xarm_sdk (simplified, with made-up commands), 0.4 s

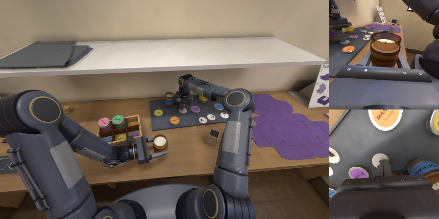R 615 -208 31, 0 0 -100, 50 86 0, 0. L 318 -36 103, 15 -98 -14, -99 -15 0, 66. Base. Head -8 46. Camera 53 -11 635, 68 -9 -73, -13 -99 0
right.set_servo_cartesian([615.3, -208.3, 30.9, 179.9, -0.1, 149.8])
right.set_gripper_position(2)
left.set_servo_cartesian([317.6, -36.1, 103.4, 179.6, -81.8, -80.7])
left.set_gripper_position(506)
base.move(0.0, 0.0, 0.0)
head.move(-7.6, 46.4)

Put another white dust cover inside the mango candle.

right.set_servo_cartesian([566.4, -192.0, 68.0, 179.9, -1.5, 150.6])
right.set_gripper_position(0)
left.set_servo_cartesian([317.6, -36.0, 103.9, 179.7, -81.9, -80.8])
left.set_gripper_position(429)
base.move(-0.2, -0.1, 0.0)
head.move(-7.5, 46.4)
